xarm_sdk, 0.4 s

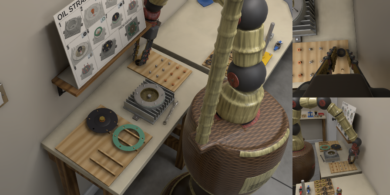R 561 130 36, -15 31 -94, 90 43 0, 33. Camera -601 755 1329, 56 -32 -77, -47 -88 3
arm.set_servo_cartesian([560.7, 130.3, 35.6, 179.8, -20.2, 115.6])
arm.set_gripper_position(211)

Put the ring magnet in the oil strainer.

arm.set_servo_cartesian([569.0, 113.0, 35.1, 179.7, -20.3, 115.6])
arm.set_gripper_position(194)
